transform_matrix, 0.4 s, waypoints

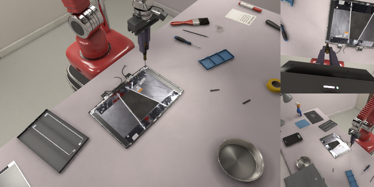R 339 62 133, -4 0 -100, -4 -100 0, 17. Camera 797 -412 720, -43 39 -82, 74 67 -6
matrix: 0.998 -0.045 -0.043 0.339 -0.045 -0.999 -0.001 0.062 -0.042 0.003 -0.999 0.133; gripper: 0.017

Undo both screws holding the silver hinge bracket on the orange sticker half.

matrix: 0.998 -0.050 -0.043 0.338 -0.050 -0.999 -0.004 0.062 -0.043 0.007 -0.999 0.137; gripper: 0.008
